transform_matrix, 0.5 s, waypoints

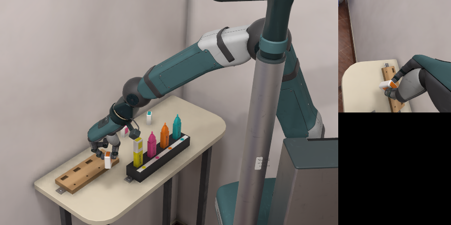R 267 479 150, 13 -16 -98, 17 98 -13, 5, tips 15 32 125, 15 61 126, 7 44 69. Base. Camera -905 455 1083, 82 -10 -56, -10 -99 3
matrix: -0.977 0.170 0.128 0.267 0.149 0.976 -0.157 0.479 -0.152 -0.134 -0.979 0.150; gripper: 0.005; thumb: 0.015 0.032 0.125; index: 0.015 0.061 0.126; middle: 0.007 0.044 0.069
base: 0.000 0.000 0.000

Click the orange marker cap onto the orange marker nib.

matrix: -0.880 0.472 0.053 0.373 0.458 0.872 -0.172 0.379 -0.127 -0.127 -0.984 0.182; gripper: 0.000; thumb: 0.015 0.037 0.123; index: 0.016 0.055 0.124; middle: 0.007 0.044 0.070
